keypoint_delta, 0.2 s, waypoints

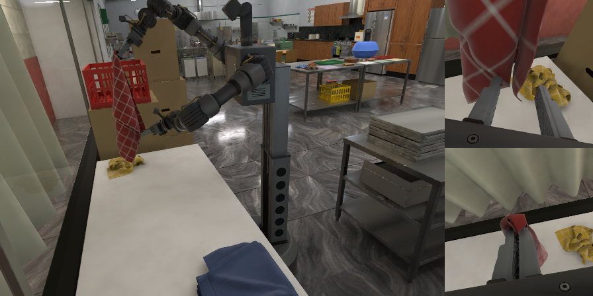R -484 90 1378, -67 70 -24, -34 0 94, 3. L -432 489 1386, -89 38 26, 28 0 96, 41. Base. Camera 1604, -2 40 92, 100 5 0

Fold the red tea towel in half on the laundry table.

R500500501503500495500500503 L496502502501500499501500499 B500500501
